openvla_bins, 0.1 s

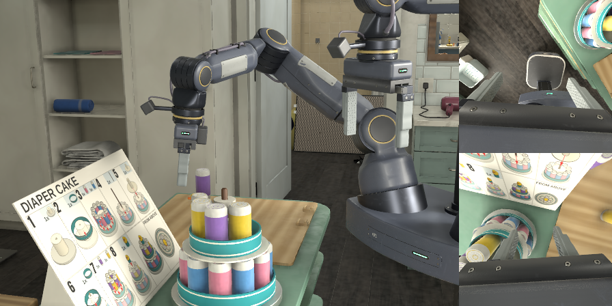R -102 50 1314, -10 97 22, -3 -23 97, 59. L 238 -32 987, 2 97 23, -50 -19 85, 110. Base. Camera 576, -2 -97 -23

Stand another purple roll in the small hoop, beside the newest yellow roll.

122 128 145 127 113 130 137 128 128 128 128 128 128 255 128 128 128
